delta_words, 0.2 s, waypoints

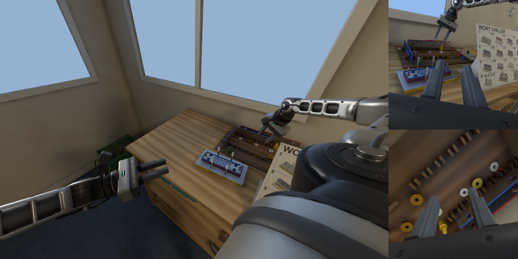R 358 425 515, -14 96 24, -48 -27 83, 42. L -96 329 257, 92 0 39, 39 0 -92, 25. Base. Camera 1329, 0 59 81, 100 0 0

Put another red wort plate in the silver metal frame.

R right 41 up 2 away 17 tipaway 3 cw 22 tipleft 1 open 1 L down 1 B500500500
